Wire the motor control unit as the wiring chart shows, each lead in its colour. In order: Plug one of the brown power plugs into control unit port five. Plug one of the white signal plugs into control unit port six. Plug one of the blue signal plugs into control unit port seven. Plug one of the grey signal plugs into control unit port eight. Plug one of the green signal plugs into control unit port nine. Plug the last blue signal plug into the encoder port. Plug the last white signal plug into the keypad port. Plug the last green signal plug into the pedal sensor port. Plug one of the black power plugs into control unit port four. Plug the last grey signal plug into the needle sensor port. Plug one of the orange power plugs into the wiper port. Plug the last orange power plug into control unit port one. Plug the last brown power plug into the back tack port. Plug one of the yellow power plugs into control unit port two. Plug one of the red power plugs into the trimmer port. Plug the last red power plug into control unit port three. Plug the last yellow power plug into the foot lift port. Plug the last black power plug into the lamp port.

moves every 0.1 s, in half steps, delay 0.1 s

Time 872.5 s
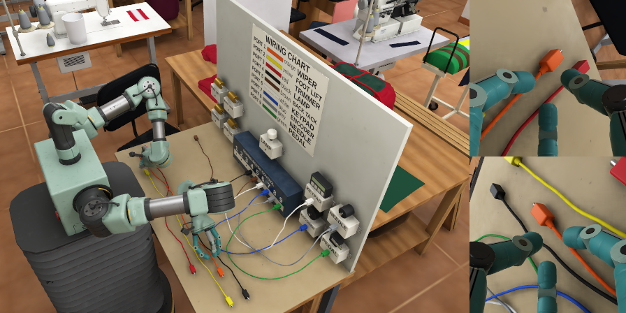C542 R489809459538563432469578554024t500486647i520512647m480511647e493727453 L407810586456563564464422551027t500522651i519489646m482490647e417724596

R499498499
hold
hold
R505504486501502499500 L489504512
R514510473501504499500 L478510523
R522516455501506499500 L469516537497502500500
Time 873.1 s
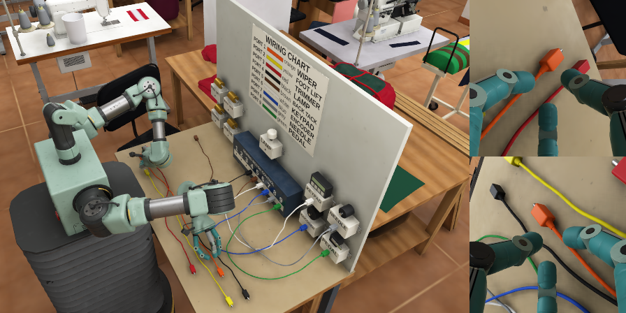C542 R490810458538563432469578555024t500486647i520512647m480511647e493727453 L407810587456563564464422551027t500522651i519489646m482490647e417724596

R526520451500506500500 L468520541
R522520455e503532440 L470520538e464528545
R517518464e502536448 L474518531e468532538
R513514474e500536459 L482512522e470530535
R508510480e500528467 L488508516e477526525
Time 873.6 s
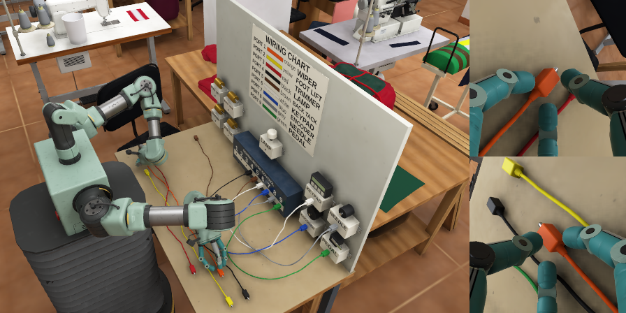C542 R495814449536563431471578556024t500486647i520512647m480511647e494732441 L401815594456563564465423553027t500522651i519489646m482490647e411728604

Re501518479 L492504509e485518516
R500500494
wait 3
Li498501500m502501500
hold
hold
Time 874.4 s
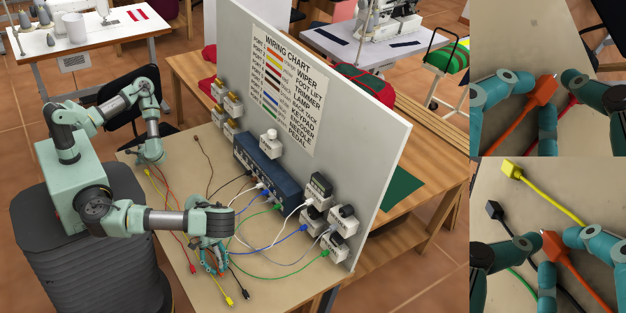C542 R495816447536563431471578556024t500486647i520512647m480511647e494735436 L400816596456563564465423553026t500522651i518490646m482490647e408732607

hold
hold
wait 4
Lt500494497i484509494m518510492
Lt500493496i480512487m521512487
Lt500493496i480512487m520511487
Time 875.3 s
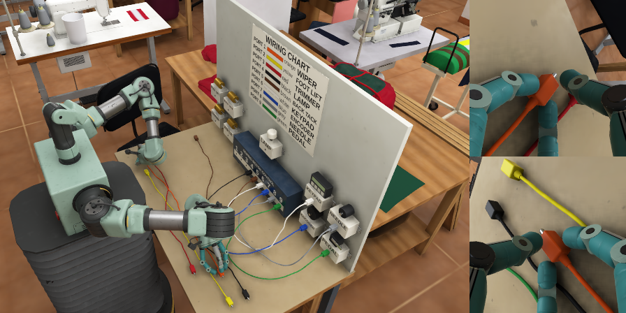C542 R495816447536563431471578556024t500486647i520512647m480511647e494735437 L400816596456563564465423552017t500519650i514494646m487494646e408732607

Li478508486m522507486
Lt500496498i479504489m522504488
Lt500493497
Lt500491496
Lt500490496
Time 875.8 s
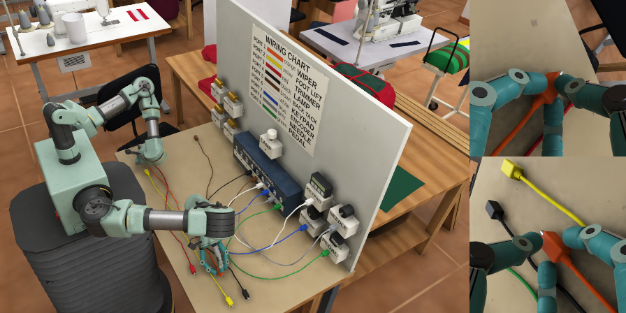C542 R495816447536563431471578556024t500486647i520512647m480511647e494735437 L400816596456563564465423553011t500515647i514498644m488499644e408732607

Lt500490496
hold
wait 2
Ri496498500m504499500
hold
hold
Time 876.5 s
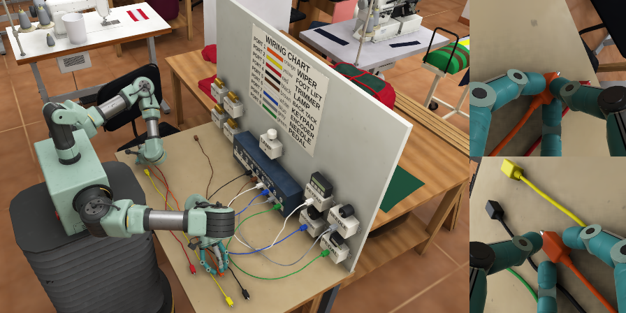C542 R495816447536563431471578556023t500486647i519511647m481511647e494735437 L400816596456563564465423553009t500511646i514497644m488498644e408732607

hold
hold
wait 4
Ri483490493m517490493
Ri479488487m520488487
Ri480488487m520488487
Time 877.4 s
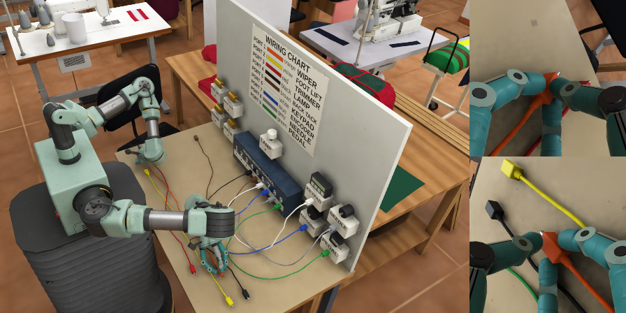C542 R495816447536563431471578556013t500486647i514506646m486506646e494735436 L400816596456563564465423552009t500511646i514497644m488498644e408732607

Ri478492486m522492486
Rt500501500i478496488m522496488
Rt500503499
Rt500504499
hold
Rt500505498
hold
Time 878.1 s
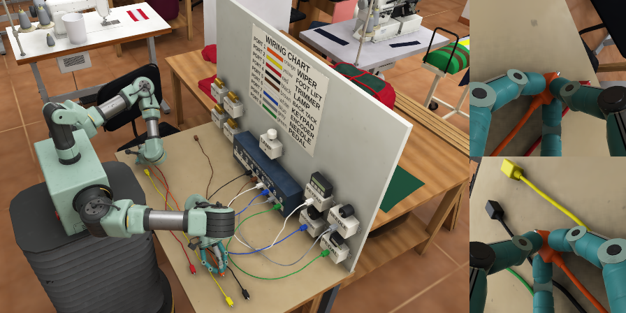C542 R495816447536563431471578556011t500487647i513502644m487502644e494735437 L400816596456563564465423552009t500511646i514497644m488497644e408732607

hold
R493474507 L504476493
R491452522501498499500 L512456490501502499500
R495428550500490497500 L541438497503512497500
R500422576498480496500 L567436510503524497500e505448483
R510424602497468494500 L589446528504536496500e497464494
R516432615497460492500 L598458539504542496500e490484505
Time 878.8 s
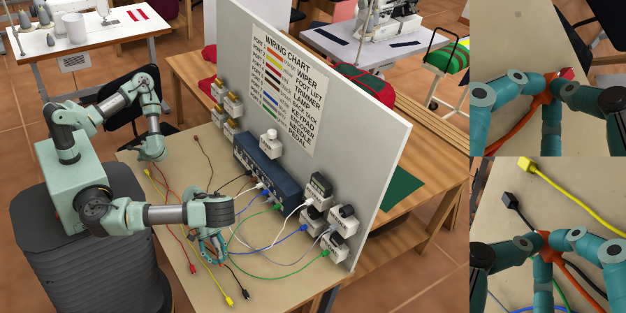C542 R495807454540563433469578554011t500487647i513502644m487502644e494727443 L406808595460563567467422554009t500511646i514497644m488497644e409724605

R518444622497456492500 L599470546507544495500e486502515
R518452625497456489500 L598478547507544495500
R513462627498454490500e485492581 L597484543508544494500
R511468627500454489500e483506580 L592488539508546494500
R506474629500454489500e486514571 L589494533508546494500
